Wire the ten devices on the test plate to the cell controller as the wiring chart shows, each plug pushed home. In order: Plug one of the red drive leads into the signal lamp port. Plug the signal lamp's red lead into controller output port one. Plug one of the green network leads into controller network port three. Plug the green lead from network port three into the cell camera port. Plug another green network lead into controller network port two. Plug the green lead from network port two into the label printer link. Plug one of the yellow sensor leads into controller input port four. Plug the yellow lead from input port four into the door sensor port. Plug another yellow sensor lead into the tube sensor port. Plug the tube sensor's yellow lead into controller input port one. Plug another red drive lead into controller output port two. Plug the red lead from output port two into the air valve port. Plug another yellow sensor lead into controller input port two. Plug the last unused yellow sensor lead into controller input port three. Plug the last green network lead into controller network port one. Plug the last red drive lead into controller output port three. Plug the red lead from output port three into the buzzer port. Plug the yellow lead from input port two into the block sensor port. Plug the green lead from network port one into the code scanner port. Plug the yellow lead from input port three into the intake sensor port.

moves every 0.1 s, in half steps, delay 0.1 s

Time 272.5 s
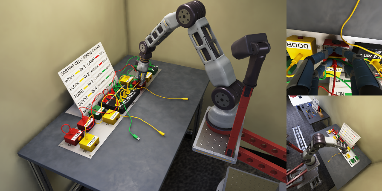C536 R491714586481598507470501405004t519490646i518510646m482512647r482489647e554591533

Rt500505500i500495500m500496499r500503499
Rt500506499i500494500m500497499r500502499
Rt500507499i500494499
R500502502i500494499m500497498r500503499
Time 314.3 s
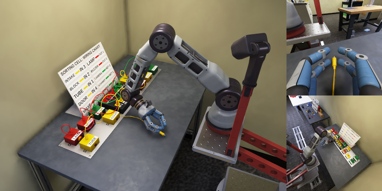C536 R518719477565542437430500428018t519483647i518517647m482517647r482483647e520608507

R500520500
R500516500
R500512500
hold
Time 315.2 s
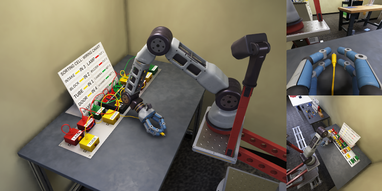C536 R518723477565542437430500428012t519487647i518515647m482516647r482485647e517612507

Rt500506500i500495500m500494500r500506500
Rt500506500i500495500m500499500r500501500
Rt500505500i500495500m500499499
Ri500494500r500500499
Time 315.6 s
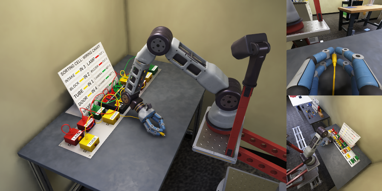C536 R518723477565542437430500428000t519494647i518509647m482514648r482487648e517612507

Rt500503498i500496498m500492497r500508497
Rt500501498i500498498m500493498r500507498
Rt500498499i500501499m500495499r500505499
Rt500495500i500502500m500497500r500503500
Ri500502500
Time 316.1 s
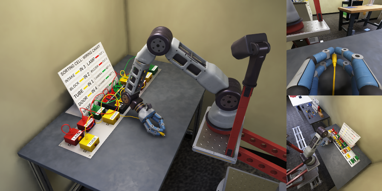C536 R518723477565542437430500428000t519493646i518508646m482514647r482487647e517612507

R500498500m500496499r500503499
R500490500m500495499r500504499
R502474500m500494498r500505498
R502460500
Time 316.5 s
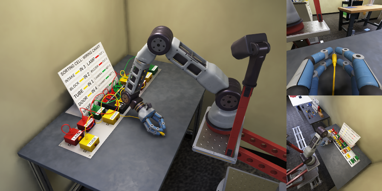C536 R518722477565542437430500428004t519490647i518510646m482514648r482487648e518611507

R500460500m500493498r500506498
R498466500r500506497
R500480500m500492497r500507497
hold
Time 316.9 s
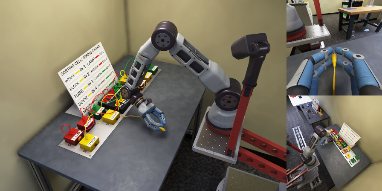C536 R518714477565542437430500428004t519490647i518510646m482513648r482487647e522606506

Rm500491497r500508497
Rm500491497
R498500500m500491496r500509497
R494494502504500504500
R488484505507500511500m500490496r500510496
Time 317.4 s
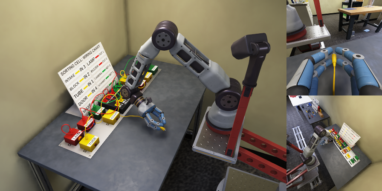C536 R518714477565542437430500428004t519490647i518510646m482513648r482487647e522605506

R475468508513498517500m500490496r500511496
R463456512521498523500
R453444515526498532500m500489496r500512496
R449436519530498536500
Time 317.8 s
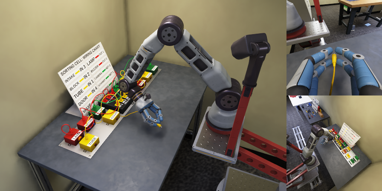C536 R513708479560556442431499428004t519490647i518510646m482512647r482487647e530597503

R445434518532498538500m500488496r500513495
R443436518534498538500m500488495
R441444520534498538500r500513495
R440452522532498538500m500487495r500514495
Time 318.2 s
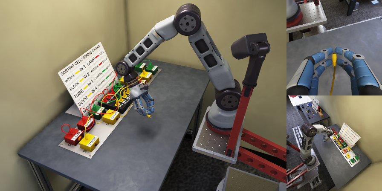C536 R501695483541582460433497426004t519490647i518510646m482513647r482487647e547583497

R434468524532498538500r500514494
R428480525532498538500m500486494r500515494
R422494527532496538500
R420502529531496540500
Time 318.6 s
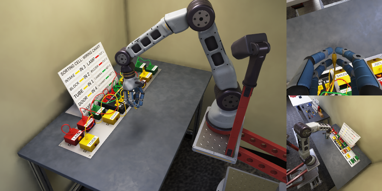C536 R486687489515597482435496424004t519490647i518510646m482512647r482487647e556578492

R418508531533498540500m500485494r500516493
R418510533534498538500
R420514531532498536500
R426518529528498536500m500484493r500517493
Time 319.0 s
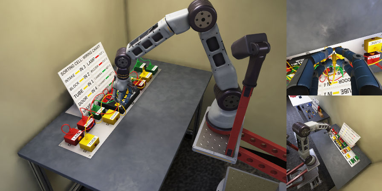C536 R467688497487599506438497422004t519490647i518510646m482512647r482488647e556578490

R440530522522498530500
R459544515517498521500r500517492
R477550509511498513500m500483493r500518492
R492550503
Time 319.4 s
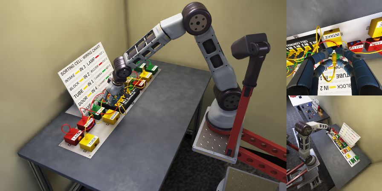C536 R453694503467592522439497421004t519490647i518510646m482512647r482488647e550581488

R500538502m500482492
R500524500r500518492
R500512500r500519491
Rm500481492
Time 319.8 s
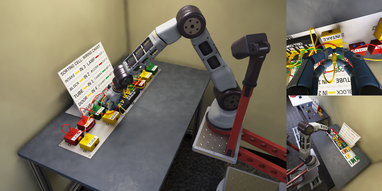C536 R452702503464590524440497420004t519490647i518510646m482512647r482488647e545584488

hold
Rm500481491r500520491
R500502498m500480491
R505512490500502500500
R507524482502502498500
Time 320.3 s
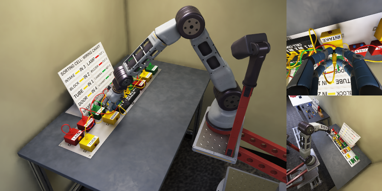C536 R452703503464590524439497421004t519490647i518510646m482512647r482488647e545584488

R505528484m500479490r500521490
R503528492
R502524500
R500522504m500478490r500522490
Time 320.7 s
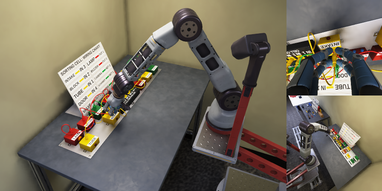C536 R453709500465590526439499421004t519490647i518510646m482512647r482488647e542586486

R497512512
R495504522
R492500526m500477489r500522489
R494500524r500523489
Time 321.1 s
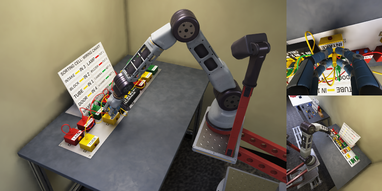C536 R452711504465590525439499421004t519490647i518510646m482512647r482488647e540587487

R497500514
R498498504
R501498492m500476489
R505500484m500476488r500524488
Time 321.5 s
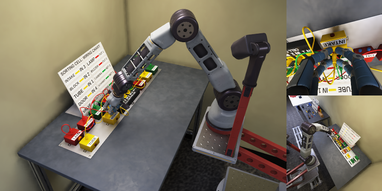C536 R451711506465590525439499421004t519490647i518510646m482512647r482488647e540588489

R505504488
R500506494m500475488
R500510498
R500510500r500525488
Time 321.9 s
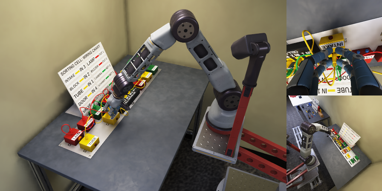C536 R452711504465590525439499421004t519490647i518510646m482512647r482488647e540588488

Rm500475487
hold
R500506500m500474487r500525487
Rr500526487
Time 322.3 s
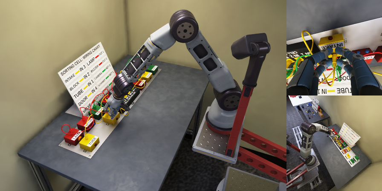C536 R452712504465590526439499421004t519490647i518510646m482512647r482488647e539588488

R502506500498500498500
R502504504493500488500m500474487
R500502504485500479500
R498504502482500475500m500473487r500527487
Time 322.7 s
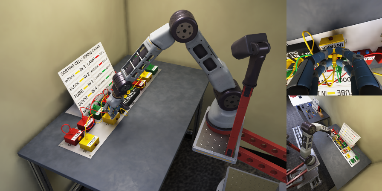C536 R452712504470593522439499421004t519490647i518510646m482512647r482488647e539588488

R500508502481500477500r500527486
R502514500487500485500
R502520500
R502520500498500496500r500528486
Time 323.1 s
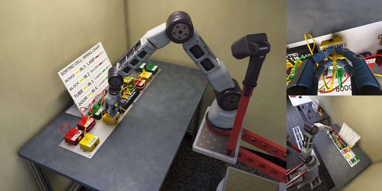C536 R452713503481597512439498421004t519490647i518510646m482512647r482488647e536590492

R502516500m500472486
hold
hold
Rm500471486
